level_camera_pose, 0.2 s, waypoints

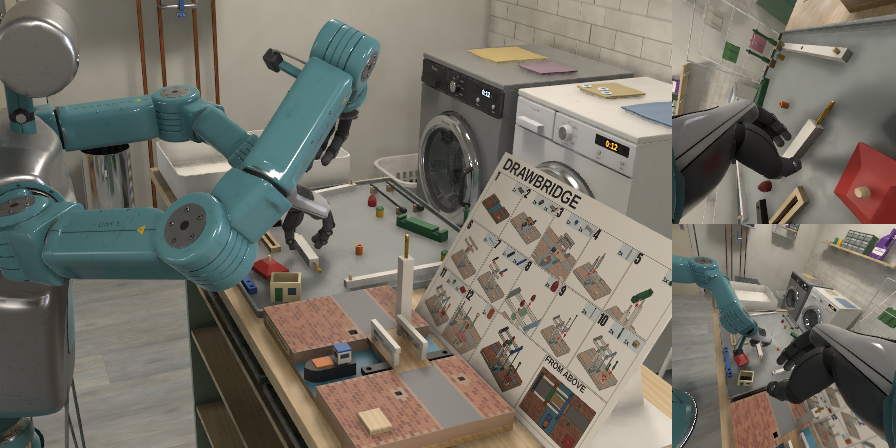R -27 380 1132, -35 93 15, 39 0 92, 30, tips 15 24 124, 21 69 125, 4 69 125. L -50 639 1409, -11 94 33, -95 0 -32, 31, tips 15 -24 125, 21 -70 125, 4 -70 126. Base. Camera 673, 0 39 92, 100 -1 0
R493595533465593515539500592030t500500500i500500500m500500500 L488660602489594533405500468031t500500500i500500500m500500500 B500500500

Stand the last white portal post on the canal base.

R493595533465593515539500592029 L487662602489594533405501468031
